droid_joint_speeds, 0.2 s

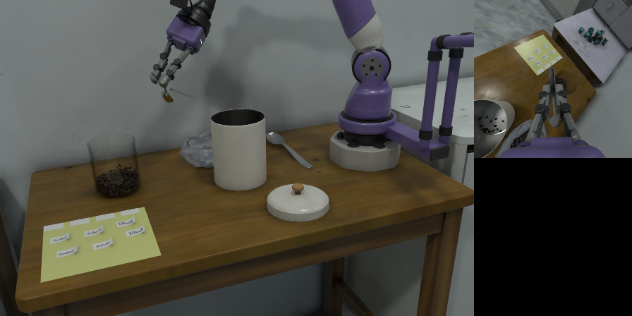R joints 30 15 96 -47 30 130, 421 -48 220, 64 36 -68, 72 -61 35, 7. Camera 566 821 419, -29 -87 -39, -94 33 -4

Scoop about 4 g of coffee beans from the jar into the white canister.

[-0.45, 0.80, -1.23, 0.44, 0.21, 0.76, 1.00]
